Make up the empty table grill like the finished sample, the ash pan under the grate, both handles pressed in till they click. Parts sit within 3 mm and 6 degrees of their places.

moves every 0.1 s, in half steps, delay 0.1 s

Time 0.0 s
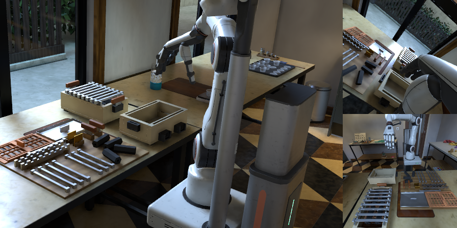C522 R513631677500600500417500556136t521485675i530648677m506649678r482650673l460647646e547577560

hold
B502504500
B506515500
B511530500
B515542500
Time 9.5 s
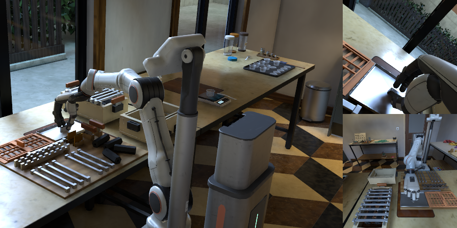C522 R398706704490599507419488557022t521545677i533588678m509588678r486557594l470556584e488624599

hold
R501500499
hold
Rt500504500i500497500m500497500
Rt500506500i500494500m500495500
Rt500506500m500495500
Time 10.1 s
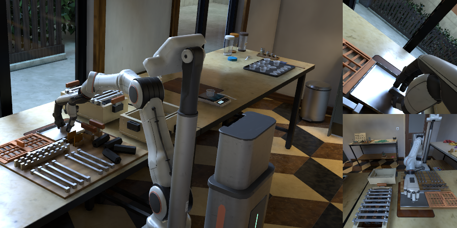C522 R398707703490599507419487557018t521547677i533586678m509587678r486557594l470556584e488624599

Rt500505500i500494500m500495500
Rt500505500i500499500m500499500
Rt500505500i500500499
Rt500501500i500498499m500499500
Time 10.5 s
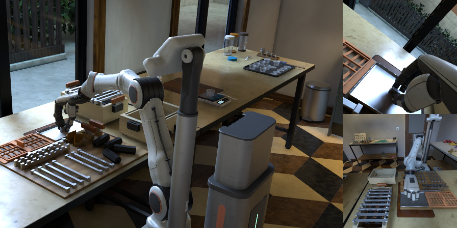C522 R398707704490599507419487557008t522553677i534583679m509583678r486557594l470556584e488624599

Rt501510496i499490497m500493497r499500498l500500499
Rt502521492i497485496m499487495r500500496l501500496
Rt503530487i496482493m499485492r500500496
Ri497484494m499487494r500500496l501501496
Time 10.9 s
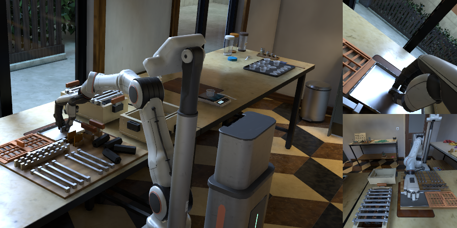C522 R398707704490599507419487557004t521554676i534580678m509581678r486557591l470556582e488624599

Ri497484494m499487494r500500496l501501496
Rr500500496
Rr500501496l500501497
Rr500501496l500501497
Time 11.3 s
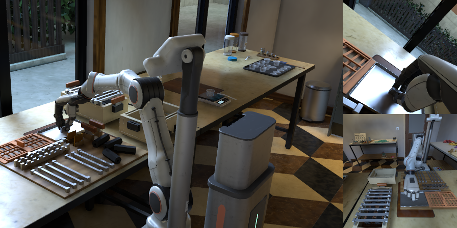C522 R398707704490599507419487557004t521555676i533580678m508581677r486557586l470557578e488624599

R501494499
R501474499r499501496l500501497
R500450500
R501432499
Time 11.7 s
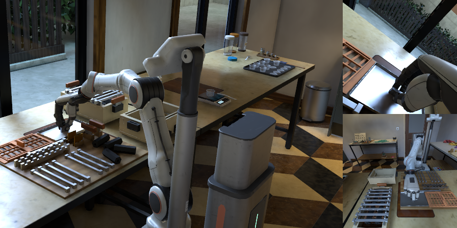C522 R398704704490599508419487557004t521555676i533580678m508581678r486558582l470558574e488624598

R504428498r500502498l500501499
R514418502
R526412508
R547412511r499502499
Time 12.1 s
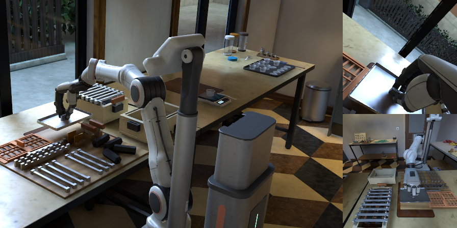C522 R400688704490599508419487557004t521555676i533580678m508581677r486560580l469559573e491622596

R567422516
R583436520
R594452522
R601466523
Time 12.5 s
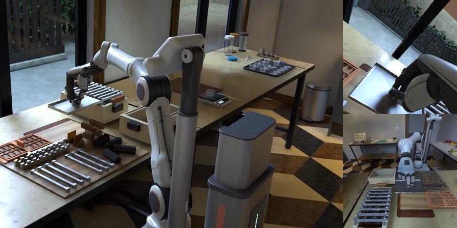C522 R415673707489599508419487557004t521555676i533580678m508581678r485561579l469560572e497620595

R603476525
R603484525
R601490523
R604496523
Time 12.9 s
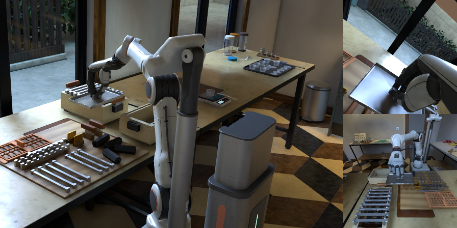C522 R437668713489599508419487557004t521555676i533580678m508581678r485561579l469560572e504618595

R606502524
R606506524
R604510523
R601512523
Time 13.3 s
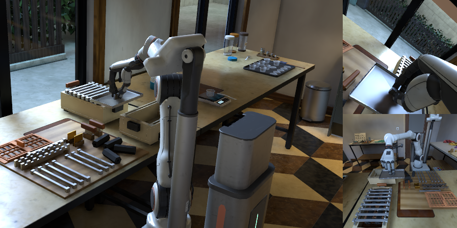C522 R460669718489599508419487557004t521555676i533580678m508581678r485561579l469560572e510619597

R601516523
R600520522
R599524523
R590528521
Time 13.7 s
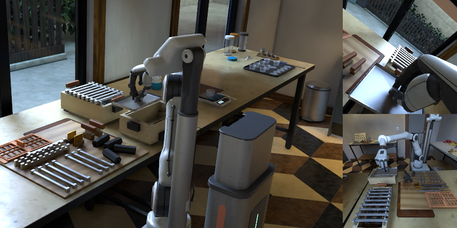C522 R482674723489599508419487557004t521555676i533580678m508581678r485561579l469560572e516621601

R577530517
R551532509
R528530505
R511516500
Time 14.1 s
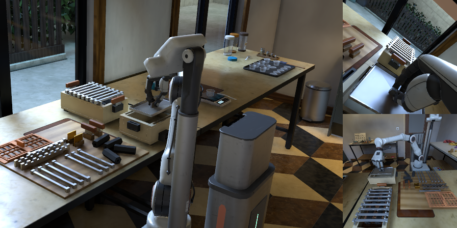C522 R496681727489599507419487557004t521555676i533580678m508581678r485561579l469560572e520623605

hold
hold
hold
hold
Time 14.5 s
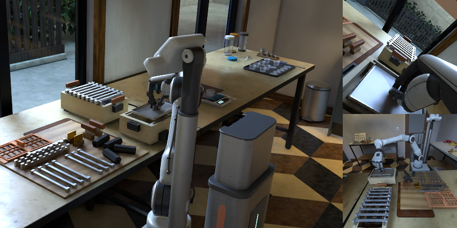C522 R497683727490599507419487557004t521555676i533580678m508581678r485561579l469560572e520623605

hold
hold
R497498497
hold
R500496497
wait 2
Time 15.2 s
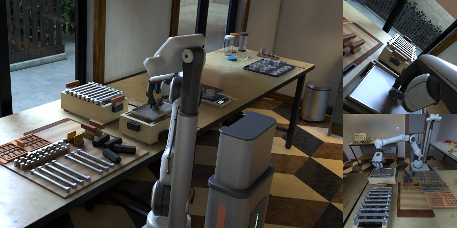C522 R497683727490599507419488557004t521555676i533580678m508581678r485561579l469560572e520623605

R497498497500502500500
R496500496497504500500
hold
R498502496
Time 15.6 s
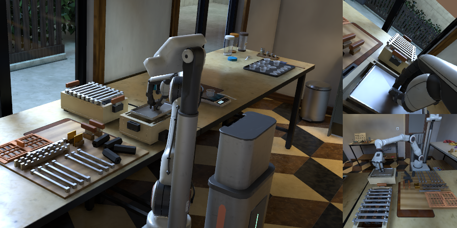C522 R496683726490599506420488559004t521555676i533580678m508581678r485561579l469560572e520623605

R500516497
R500532497
R500540497
R500542497
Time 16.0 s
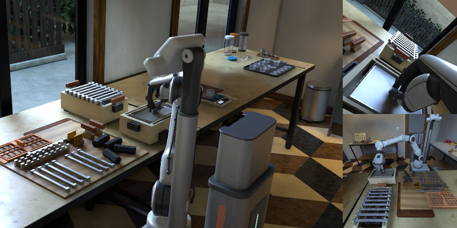C522 R496690726490599506420488559004t521555676i533580678m508581678r485561579l469560572e520623605

R500544497
R501544499
R500536497
R500530497
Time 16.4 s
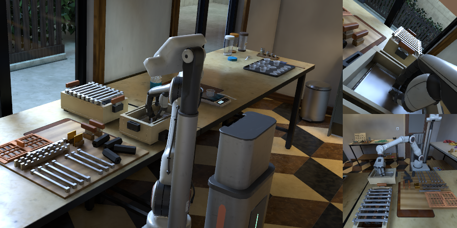C522 R496700726490599506420488559004t521555676i533580678m508581678r485561579l469560572e520624606

R500522497
R500512497
R500504497
hold
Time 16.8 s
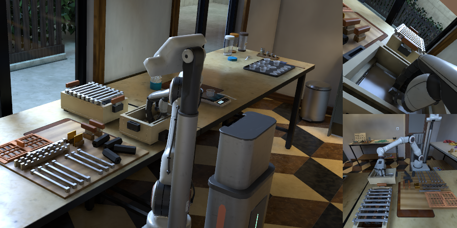C522 R496704726490599506420488559004t521555676i533580678m508581677r485561579l469560572e520624606

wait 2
R501498499t502515495i499492497m500493497
Rt500499500i500499500m500499500
Ri500501500m500501500
Rt500499500i500502500m500502500
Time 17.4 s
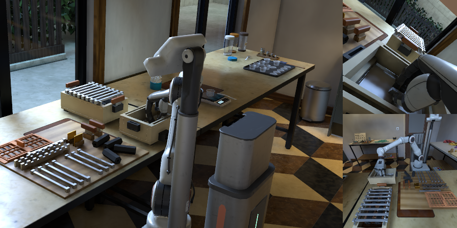C522 R496704726490599506420488559007t521552677i534581679m509581678r485561579l469560572e520624606

R500496497t500499500i500502500m500502500
R500490497t500498500i500503500m500503500
R499470499t500497500i499503500m500503500
R499448499m500501500r500499502l500499502
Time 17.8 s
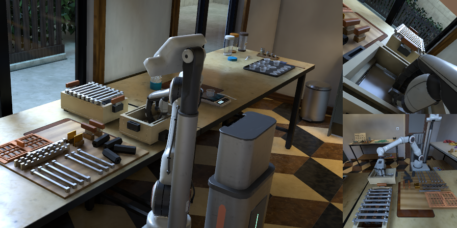C522 R497701726490599506420488559013t521550677i533584678m509585678r485561579l469560572e520624606

R500426497t500498500i500501500l500500504
R499416499r500497508l501497507
R496424499r500498505l502496506
R487442496500504500500r501496506l501498506
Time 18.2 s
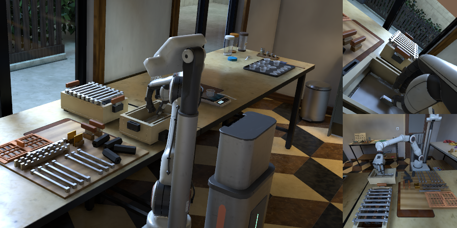C522 R496685726490599507420488559015t521549677i533585678m509585678r486558586l469556579e520623604

R463464490500510500500r501498505l501498504
R439476484500516500500l501500503
R419488479499522499500r500500503l501500503
R409492475499526499500r499501502
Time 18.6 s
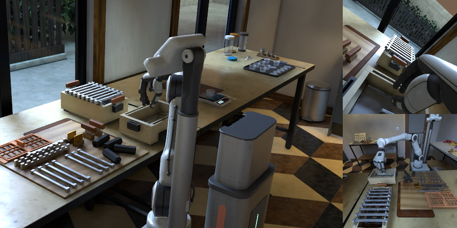C522 R484679724491599507427489568015t521549677i533585678m509585678r487556591l470555584e515619598

R407496474500526500500r499501502
R411498472501526501500r500501502
R420500472500524500500
R427500473501522499500
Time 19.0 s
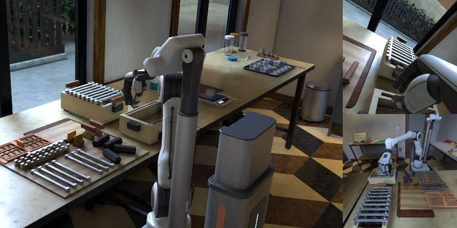C522 R465679719492599507442490581015t521549677i533585678m509585678r486557593l470555585e509615588

R430500476501520499500
R434500474500518500500
R437500474500518500500
R440502474500520500500
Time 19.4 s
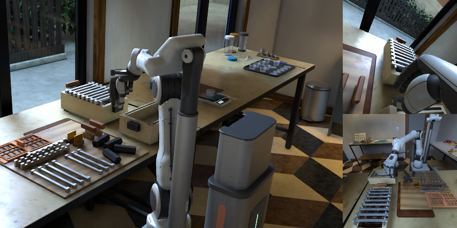C522 R450680714494600508455490589015t521549677i533585678m509585678r486557594l470555585e506614583

R440502474500520500500
R438502473500518500500
R438504470500518500500
R438504470499520501500
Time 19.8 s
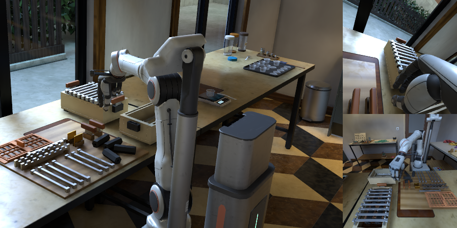C522 R437681708495600509468490594015t521549677i533585678m509585678r486557594l470555585e502614581

R437504468499522501500
R432504464499522499500
R426506459499524499500
R421508456500526500500
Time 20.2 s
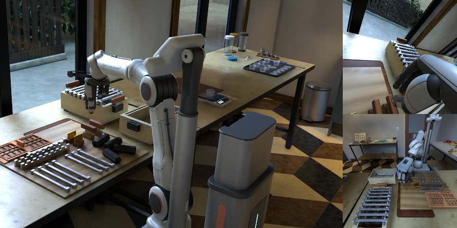C522 R422682701497600508486491599015t521549677i533585678m509585678r486557594l470555585e496615581

R418508451499528499500
R413510444499530499500
R411512440499530499500
R411512440497530500500
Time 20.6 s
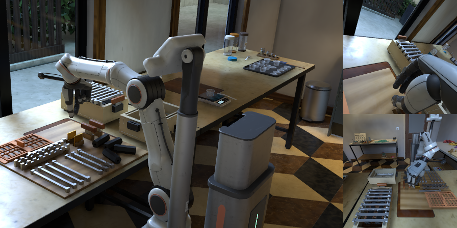C522 R403685689499600509508492599015t521549677i533585678m509585678r486557594l470555585e484619583

R414514437497532500500
R417516434497532500500
R417516431496530499500
R421518432496530499500
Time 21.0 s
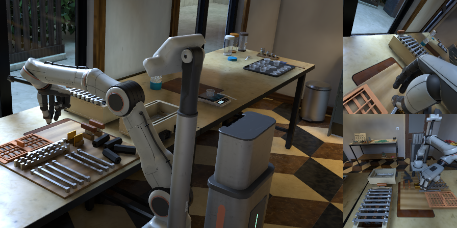C522 R384688675500600508532493594015t521549677i533585678m509585678r486557594l470555585e467628585

R427520435496528499500
R433520437496526499500
R443520444497524500500
R453522451497520500500
